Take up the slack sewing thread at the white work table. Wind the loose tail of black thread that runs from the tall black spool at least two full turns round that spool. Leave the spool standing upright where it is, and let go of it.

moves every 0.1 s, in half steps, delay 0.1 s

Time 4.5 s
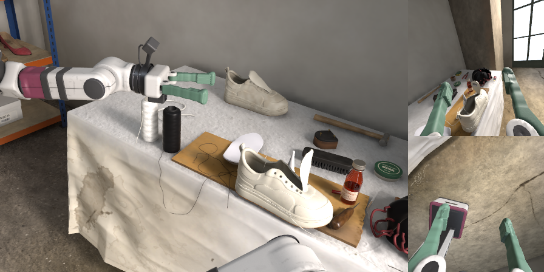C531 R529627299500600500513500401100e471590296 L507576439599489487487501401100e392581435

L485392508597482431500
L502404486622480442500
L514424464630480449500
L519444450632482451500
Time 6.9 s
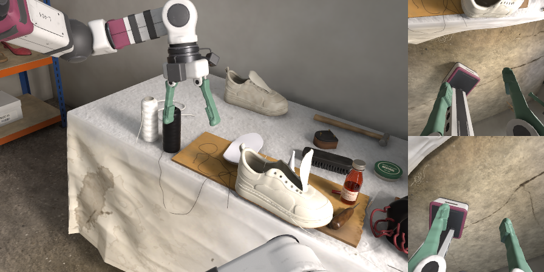C531 R529627299500600500513500401100e471590296 L499600434512597480585480451100e436564452

L486500544527512511500
L487498538521510510500
L491498531517506509500
L494496521513504506500
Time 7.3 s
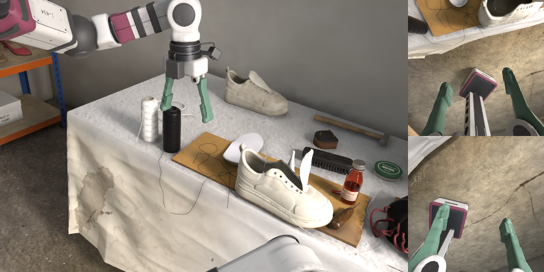C531 R529627299500600500513500401100e471590296 L496600443503600496582495443100e438563452

L496498511507502505500
L497498506
hold
hold
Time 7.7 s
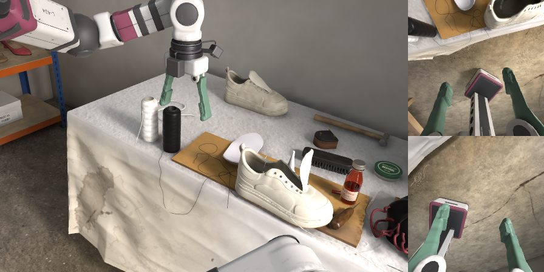C531 R529627299500600500513500401100e471590296 L495600445501600499581499442100e438562453

L502500502500500500460
L513500518497502504460
L527500535495502507460
L538500551495502505500
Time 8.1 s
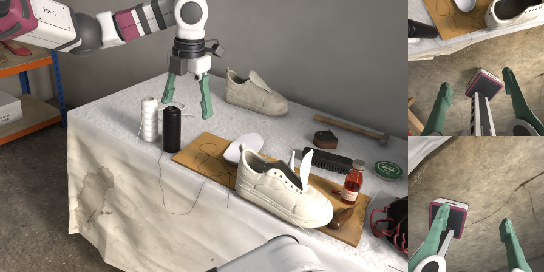C531 R529627299500600500513500401100e471590296 L498600449498600496581500441098e442561452

L545502560500500500460
L546500565505498497460
L544498562509498495500
L536498549509500495500
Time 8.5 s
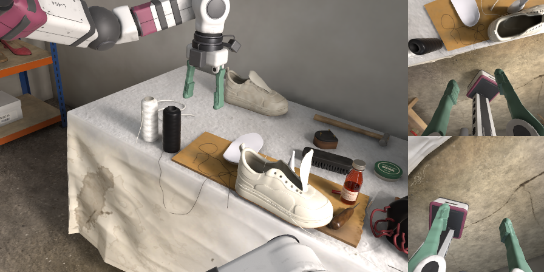C531 R529627299500600500513500401100e471590296 L508600463498600498581500442064e452556450

L527500533
L513500518
hold
hold
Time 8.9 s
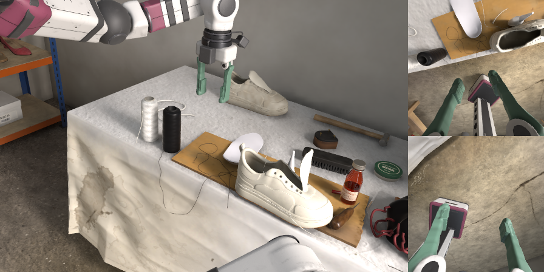C531 R529627299500600500513500401100e471590296 L511600467499600500581500442051e455554449

hold
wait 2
R500502500 L500502500
R500508500e500510500 L500508500e500510500
R500520500e500520500 L500520500e500520500
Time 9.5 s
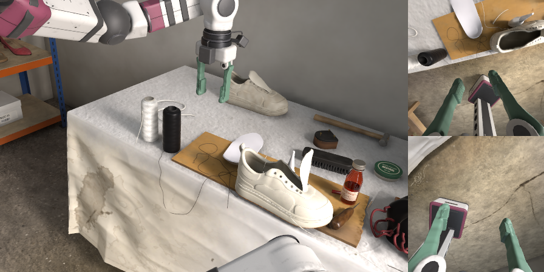C531 R529628299500600500513500401100e471591296 L511600467500600500581500442051e455554449

R500530500e500530500 L500530500e500530500
R500538500e500538500 L502538500e500538500
R500546500e498544500 L500546500e498544500
R500552500e498544500 L500552500e498548500
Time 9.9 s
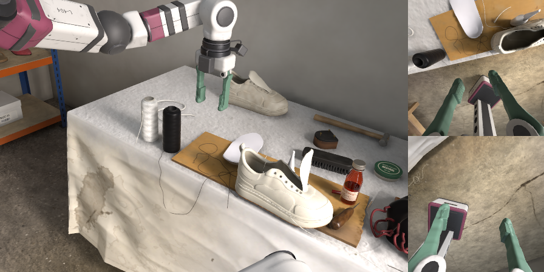C531 R529635299500600500513500401100e471599296 L511608467500600500581500442051e455563449

R500550500e498544500 L500550500e498546500
R500542500e500542500 L500542500e500542500
R500540500e500542500 L500538498e500542500
R500540500e500542500 L500540498e498542500
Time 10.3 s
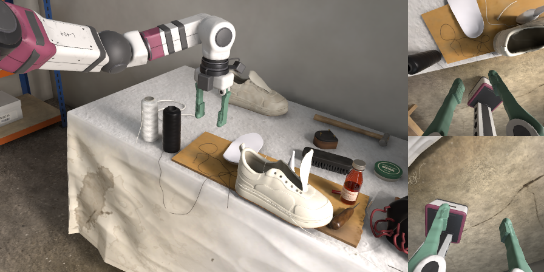C531 R529646299500600500513500401100e471608296 L511619467500600500581500442051e455572449

R498542500e500542500 L500542500e498542500
R498542500e498542500 L500542500e498542500
R500540500e500540500 L500540500e498540502
R500540500e500540500 L500540500e498540500
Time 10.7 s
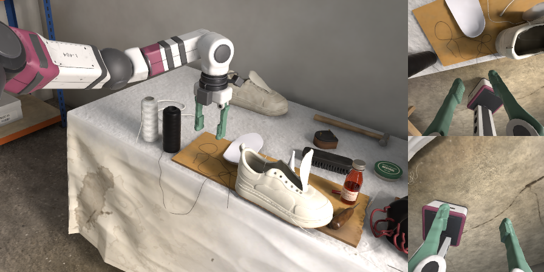C531 R529656299500600500513500401100e471618296 L511628467500600500581500442051e455582449

R500538500e500540500 L500538500e500540502
R500538500e500540500 L500538500e500540502
R500540500e500540500 L500538500e498540502
R500540498e500540500 L500540500e498540500
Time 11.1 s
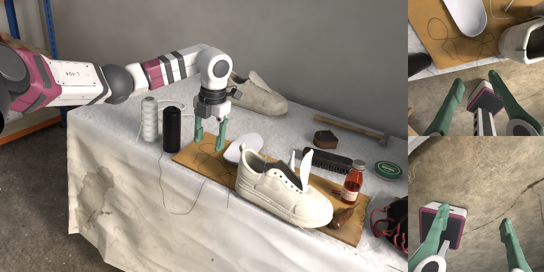C531 R529664299500600500513500401100e471627296 L511637467500600500581500442051e455591449

R500538498e500540500 L500538500e498540500
R500540500e500540500 L500540500e500540500
R500540500e500540500 L500538500e498540500
R500540500e500540500 L500540500e498540500
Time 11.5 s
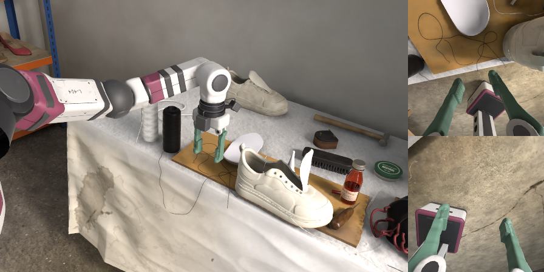C531 R529673299500600500513500401100e471636296 L511646467500600500581500442051e455600449

R500538500e500540500 L500538500e498540500
R500536500e502540500 L500536500e498540502
R500530500e502540500 L500530500e500538502
R500520500e502530500 L500520500e500528502
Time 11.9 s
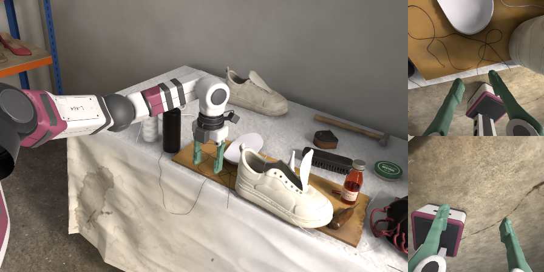C531 R529682299500600500513500401100e471645296 L511654467500600500581500442051e455608449

R500510500 L500510500
hold
hold
hold
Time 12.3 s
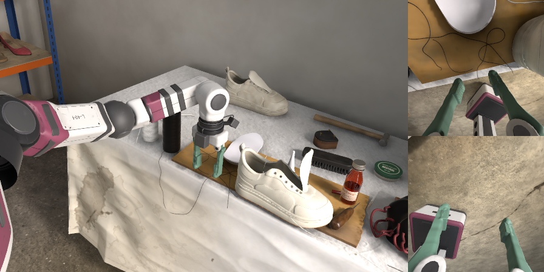C531 R529684299500600500513500401100e471646296 L511656467500600500581500442051e455610449

hold
L498502498500500500469
L497508493
L496514489498500500500
L498522489
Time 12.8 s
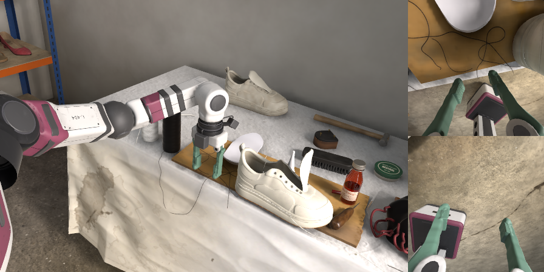C531 R529684299500600500513500401100e471646296 L511657466500600500581500442051e454611449

L499528494
L498524498
L500516500502500500500
hold
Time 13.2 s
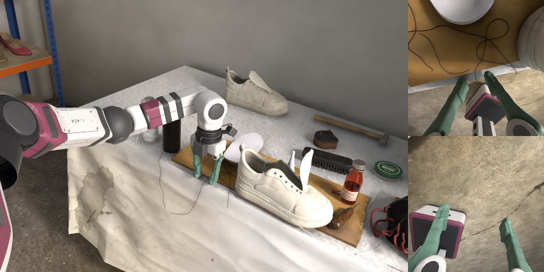C531 R529684299500600500513500401100e471646296 L510662465500600499581500442026e454614448

hold
L500500500500500498496
hold
hold
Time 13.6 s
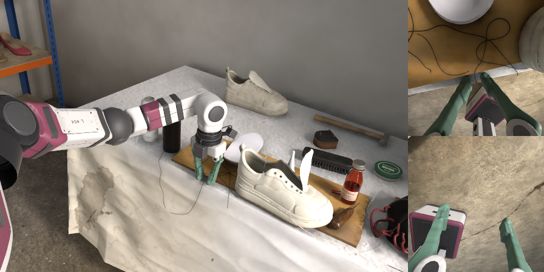C531 R529684299500600500513500401100e471646296 L511663465500600500581500442020e453614448

L500508500
L500514500
L500510500500500500484
R500500500 L500508500
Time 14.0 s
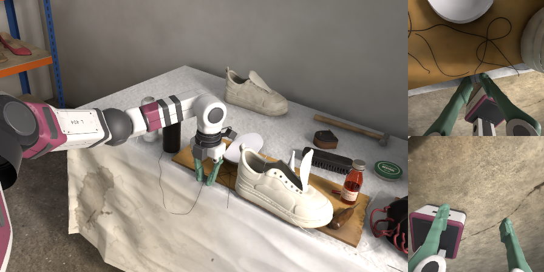C531 R529684299500600500513500401100e471646296 L511664465500600500581500442015e454614448

hold
hold
hold
L500504500
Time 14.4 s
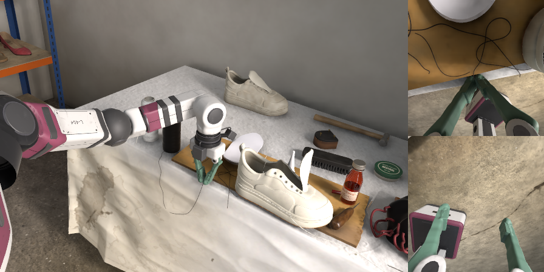C531 R529684299500600500513500401100e471646296 L510664465500600500581500442000e453614448

hold
hold
hold
L502498490
L499494480
